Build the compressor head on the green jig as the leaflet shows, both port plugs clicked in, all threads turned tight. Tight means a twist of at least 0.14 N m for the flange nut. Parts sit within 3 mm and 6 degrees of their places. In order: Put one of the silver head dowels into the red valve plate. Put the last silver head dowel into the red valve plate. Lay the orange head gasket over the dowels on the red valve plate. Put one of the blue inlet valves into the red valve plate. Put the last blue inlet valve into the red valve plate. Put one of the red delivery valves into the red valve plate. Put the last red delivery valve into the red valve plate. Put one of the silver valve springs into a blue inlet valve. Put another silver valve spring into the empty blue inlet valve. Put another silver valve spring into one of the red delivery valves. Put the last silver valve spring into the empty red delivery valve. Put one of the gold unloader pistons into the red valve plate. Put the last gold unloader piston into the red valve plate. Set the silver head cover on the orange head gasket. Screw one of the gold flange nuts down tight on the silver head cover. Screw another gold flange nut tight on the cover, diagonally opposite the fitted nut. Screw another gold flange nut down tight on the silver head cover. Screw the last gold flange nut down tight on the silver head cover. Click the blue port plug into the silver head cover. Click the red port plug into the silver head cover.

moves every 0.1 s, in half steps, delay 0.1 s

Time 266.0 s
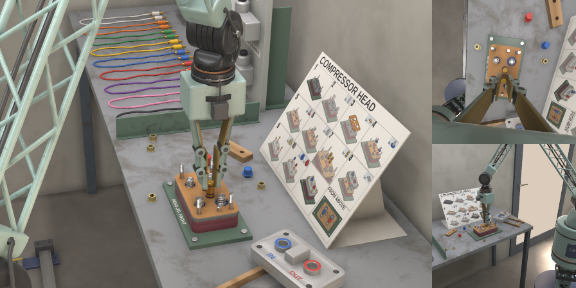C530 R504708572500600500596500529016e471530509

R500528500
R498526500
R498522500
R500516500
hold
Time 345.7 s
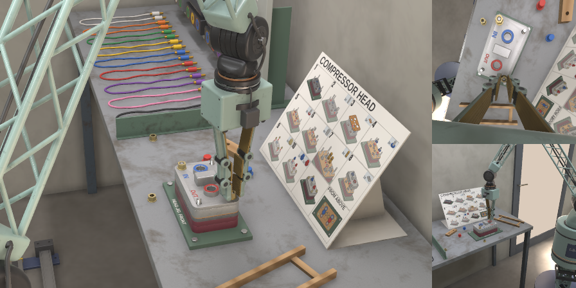C530 R515705559500600500593500538018e477526500

R500500502500584500500
R500500502500584500500
R500500500500586500500
R500500500500586500500
R500500500500584500500
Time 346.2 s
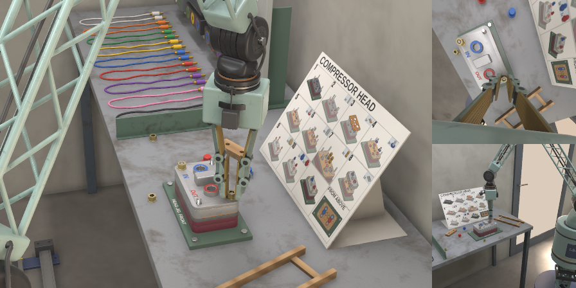C530 R515705559500600500592500462018e477526499

R500500502500584500500
R500500500500586500500
R500500500500586500500
R500500500500586500500
R500500500500584500500
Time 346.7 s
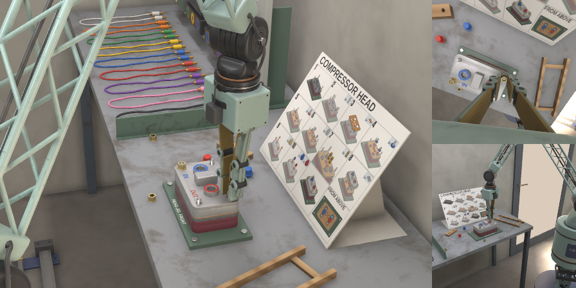C530 R515705559500600500539500408018e477526499

R500500500500584500500
R500500500500584500500
R500500500500586500500
R500500500500586500500
R500500500500586500500
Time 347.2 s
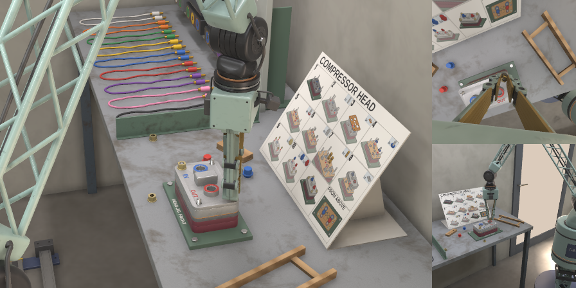C530 R515705559500600500464500407018e477526500

R500500500500584500500
R500500500500584500500
R500500500500586500500
R500500500500586500500
R500500500500582500500
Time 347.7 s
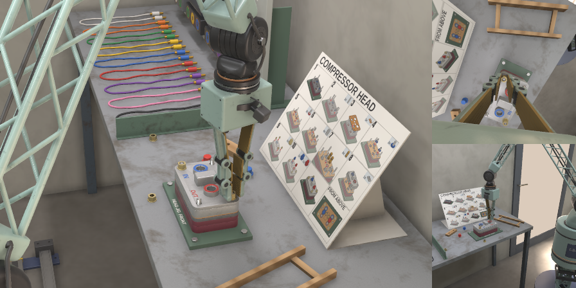C530 R515705559500600500409500458018e476526500

R500500500500564500500
R500500500500542500510
R500500500500516500507
R500500500500492500500
R500500500500464500500
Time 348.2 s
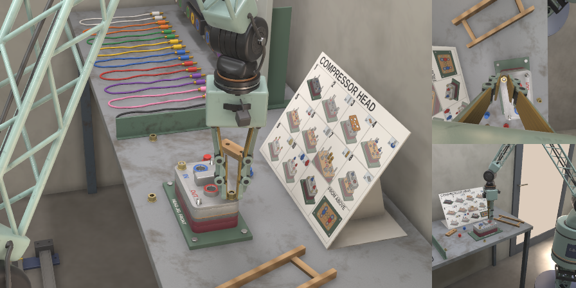C530 R515705559500600500400500497028e477526500

R500500500500440500500
R500500500500424500500
R500500500500416500500
R500500500500416500500
R500500500500416500500
